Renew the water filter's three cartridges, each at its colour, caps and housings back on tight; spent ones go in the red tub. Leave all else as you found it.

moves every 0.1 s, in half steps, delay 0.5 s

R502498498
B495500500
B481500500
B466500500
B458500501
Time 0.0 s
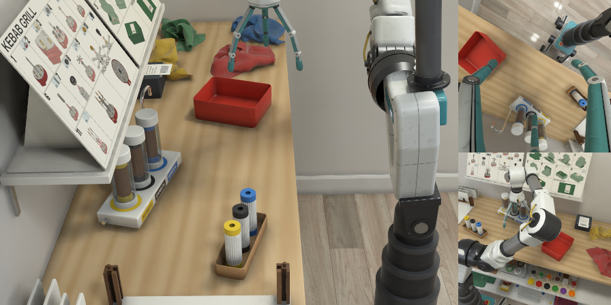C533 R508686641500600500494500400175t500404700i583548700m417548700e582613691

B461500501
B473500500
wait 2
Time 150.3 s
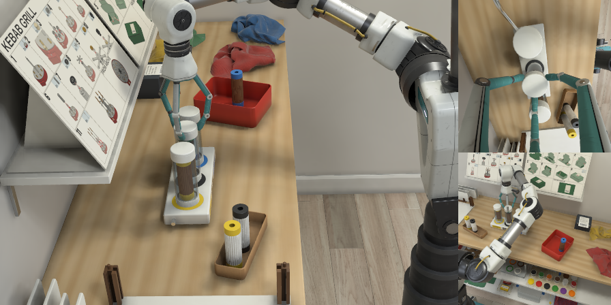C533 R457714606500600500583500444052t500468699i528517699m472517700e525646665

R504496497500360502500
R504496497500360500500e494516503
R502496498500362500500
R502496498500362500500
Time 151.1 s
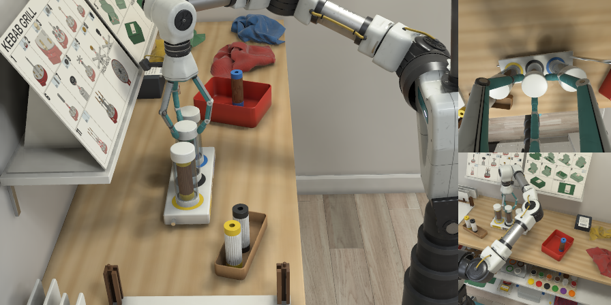C533 R457713606500600500553500585052t500468699i528516699m472516699e523652666

R502496498500360500500
R502496498500360500500
R502496498500360500500
R502496498500362500500
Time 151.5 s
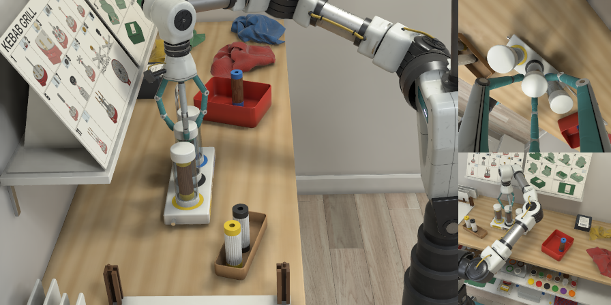C533 R457713606500600500477500597052t500468699i528516699m472516700e522654666

R502496498500370500500
R504494497500406500500
R504492497
hold
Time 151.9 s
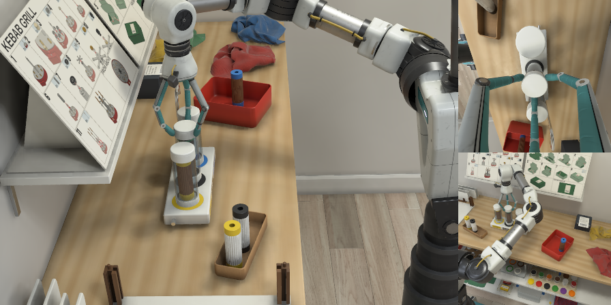C533 R457713606500600500414500550052t500468699i527516699m472516700e521656667

hold
R502494498
hold
hold
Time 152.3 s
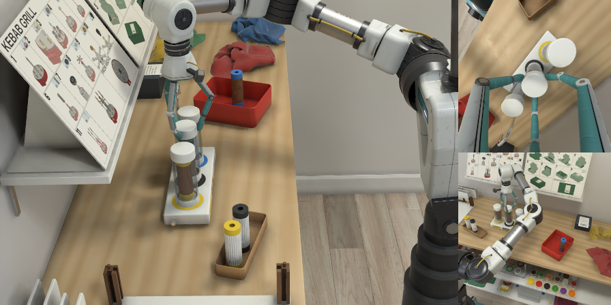C533 R457713606500600500402500479052t500468699i528516699m472517700e521658667

hold
R504472497e503482493
R504448497
R504422497500504500500
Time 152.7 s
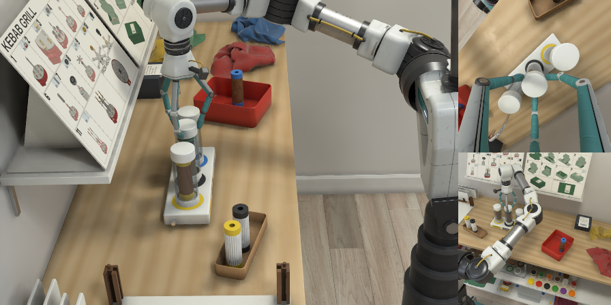C533 R457712606500600500404500472052t500468699i528516699m472517700e521658667

R504410497500506500500
R502404498502510500500
R502400498502512500500
R503396495500512500500
R505396495500512500500
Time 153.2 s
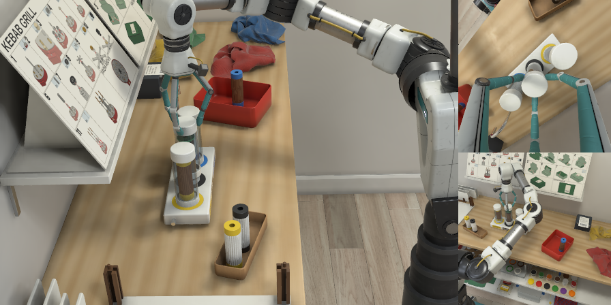C533 R457709606500600500404500472052t500468699i528516699m472517700e521656666

R518410495500512502500e517452477
R538430495502512502500e526452496
R572456494502512500500e539462533
R602482492500512500500e549466560
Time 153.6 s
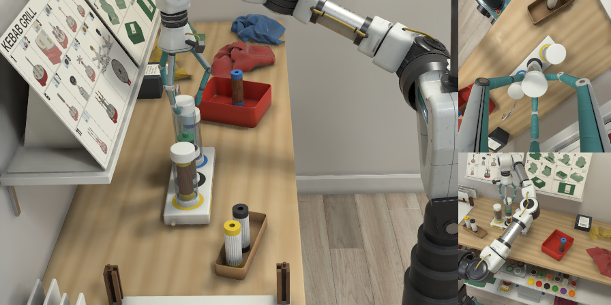C533 R457694606500600500403500477052t500468699i528516699m472517700e522649661

R614520492500514500500e549484578
R610552490500514500500e542504579
R588586492500514498500e526526571
R564608493500512498500
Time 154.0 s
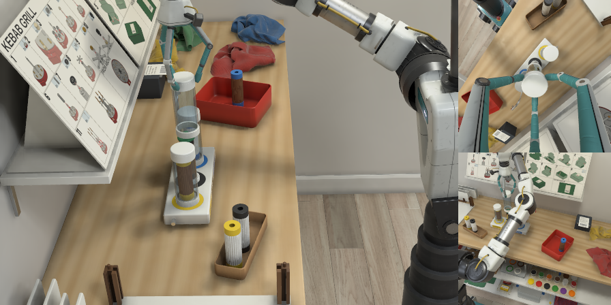C533 R459679606500600500401500484052t500468699i528516699m472517700e525640657

R544620494498512498500
R532626495498512498500
R520628495e493554535
R510626497
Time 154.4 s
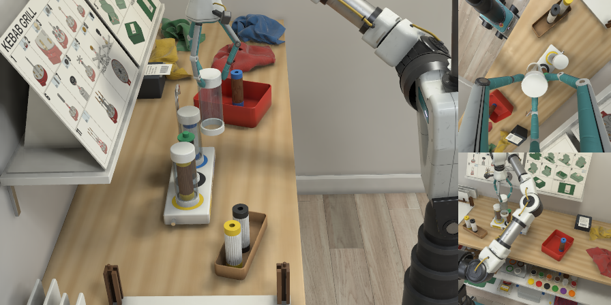C533 R476680605499600501400499491052t500468699i528516699m472517700e533636668

R504610497m518488495
R504590497
R502562498
R504540497
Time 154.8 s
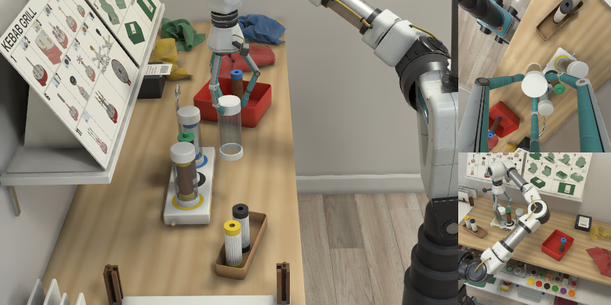C533 R485699605499600500400499498052t500468699i528516699m472517700e534643677

R502520498
hold
hold
hold
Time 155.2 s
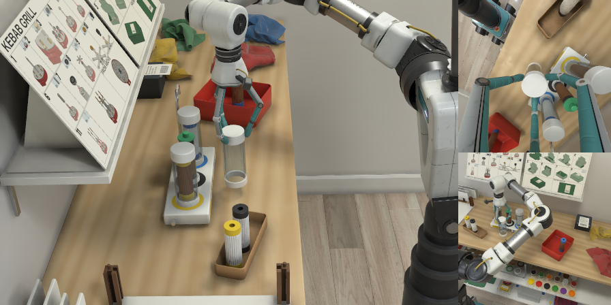C533 R486719605500600500400500500052t500468699i528516699m472516700e532651681

Rt500510498i487492496m514492496
Rt500503499i495497499m505497499
Rt500499500i501500500m499500500
Rt500499500i501501500m499501500
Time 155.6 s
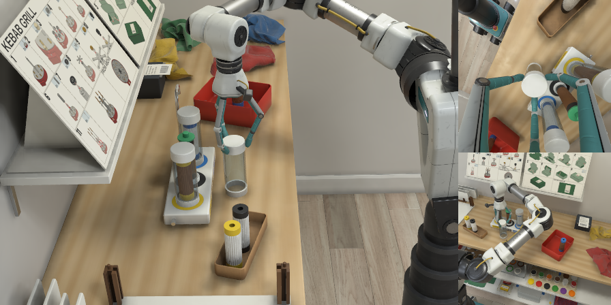C533 R486725605500600500400500500052t500468699i528516699m472516699e531654681

Rt500499500i501501500m499501500
Rt500498500i502501500m498501500
Rt500498500i502501500m498501500
hold
R504496497
R504482497
R504468497
R502458498i501501500
R501458496t500499500e505482495
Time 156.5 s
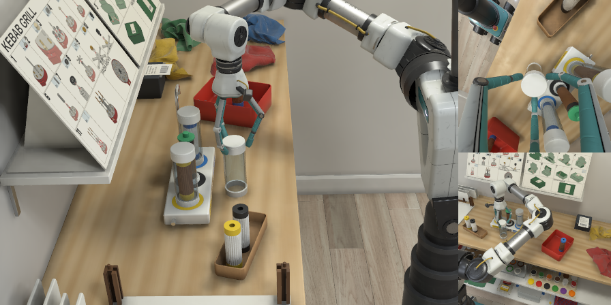C533 R486725605500600500400500500060t500464699i531518699m469518700e531654681

R501468496
hold
hold
hold
